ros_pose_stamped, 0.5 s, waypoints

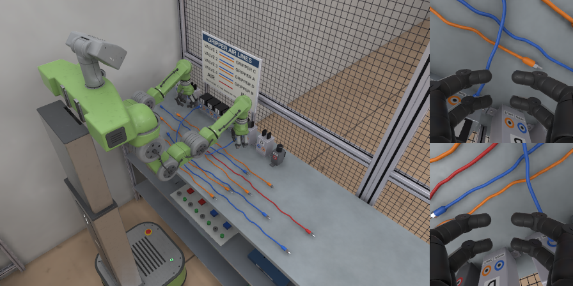R 607 -179 87, -2 2 -100, 48 88 1, 22, tips 18 -19 131, 18 19 131, -18 19 131, -18 -20 131. L 611 260 86, -2 -1 -100, -46 89 0, 22, tips 18 19 131, 18 -19 130, -18 -19 131, -18 19 131. Base. Camera -299 -1001 1217, 49 54 -68, 75 -67 1
right_pose: {position: {x: 0.6074, y: -0.1788, z: 0.0875}, orientation: {x: -0.245, y: -0.969, z: -0.007, w: 0.012}}
right_gripper: {position: 0.0223}
right_thumb: {thumb_x: 0.0183, thumb_y: -0.0190, thumb_z: 0.1306}
right_index: {index_x: 0.0184, index_y: 0.0192, index_z: 0.1306}
right_middle: {middle_x: -0.0184, middle_y: 0.0193, middle_z: 0.1310}
right_ring: {ring_x: -0.0184, ring_y: -0.0195, ring_z: 0.1307}
left_pose: {position: {x: 0.6108, y: 0.2598, z: 0.0863}, orientation: {x: 0.239, y: -0.971, z: 0.004, w: 0.009}}
left_gripper: {position: 0.0221}
left_thumb: {thumb_x: 0.0181, thumb_y: 0.0191, thumb_z: 0.1307}
left_index: {index_x: 0.0184, index_y: -0.0190, index_z: 0.1304}
left_middle: {middle_x: -0.0184, middle_y: -0.0189, middle_z: 0.1306}
left_ring: {ring_x: -0.0184, ring_y: 0.0191, ring_z: 0.1305}
base: {forward: 0.0000, left: 0.0000, turn_left: 0.000}

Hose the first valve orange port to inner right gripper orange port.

right_pose: {position: {x: 0.5276, y: -0.2831, z: 0.0698}, orientation: {x: -0.525, y: -0.851, z: -0.004, w: 0.007}}
right_gripper: {position: 0.0219}
right_thumb: {thumb_x: 0.0180, thumb_y: -0.0185, thumb_z: 0.1308}
right_index: {index_x: 0.0184, index_y: 0.0198, index_z: 0.1302}
right_middle: {middle_x: -0.0184, middle_y: 0.0192, middle_z: 0.1310}
right_ring: {ring_x: -0.0184, ring_y: -0.0195, ring_z: 0.1306}
left_pose: {position: {x: 0.5376, y: 0.2951, z: 0.0704}, orientation: {x: 0.512, y: -0.859, z: 0.002, w: 0.006}}
left_gripper: {position: 0.0223}
left_thumb: {thumb_x: 0.0181, thumb_y: 0.0190, thumb_z: 0.1308}
left_index: {index_x: 0.0184, index_y: -0.0189, index_z: 0.1302}
left_middle: {middle_x: -0.0184, middle_y: -0.0193, middle_z: 0.1302}
left_ring: {ring_x: -0.0184, ring_y: 0.0196, ring_z: 0.1305}
base: {forward: 0.0000, left: -0.0001, turn_left: 0.000}
